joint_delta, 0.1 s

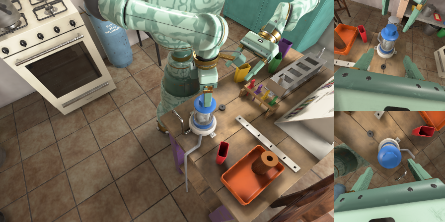R joints 98 4 -100 72 -113 94 133, 509 27 215, 4 4 -100, 100 -6 3, 90. L joints 26 59 -34 127 -121 53 -28, 433 156 215, 43 -71 -56, -86 -52 -1, 76. Torso joints 391. Base. Camera 877 -78 682, -55 -4 -83, 7 99 -10

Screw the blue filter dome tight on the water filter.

R496596541638473436577500 B500500500
